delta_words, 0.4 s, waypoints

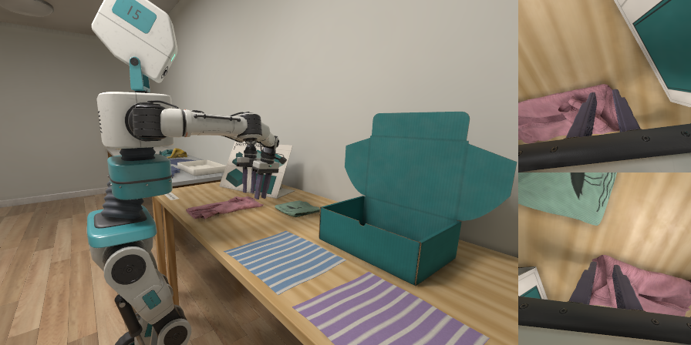R 5 354 1193, -18 98 2, -74 -12 -67, 32. L -54 354 1292, -5 98 -18, 90 12 43, 32. Base. Camera 405, 0 20 98, 100 0 0

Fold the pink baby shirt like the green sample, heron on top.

R right 4 down 11 away 1 tipnear 1 cw 2 tipright 1 L right 2 down 12 away 2 tipaway 1 ccw 1 tipleft 1 B500500500
